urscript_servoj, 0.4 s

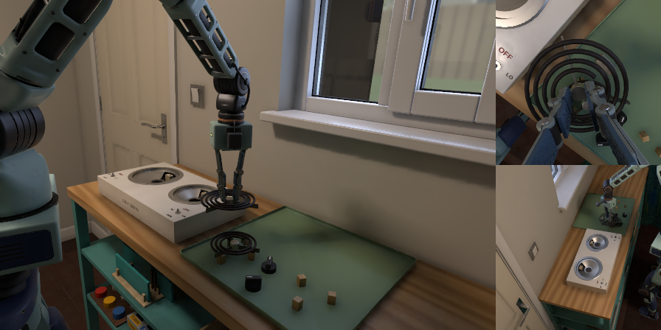R joints 34 34 46 110 -33 49 -46, 485 18 148, 0 -1 -100, 97 -25 0, 21. Torso joints 436. Base. Camera 118 -687 470, 49 82 -30, 87 -50 4
servoj([0.5848, 0.5960, 0.7994, 1.9260, -0.5718, 0.8613, -0.7984])
rq_move(217)
set_torso([0.436])
set_base([0.000, 0.000, 0.0000])

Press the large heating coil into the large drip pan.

servoj([0.3358, 0.5997, 0.8163, 1.9329, -0.5771, 0.8607, -0.5306])
rq_move(255)
set_torso([0.437])
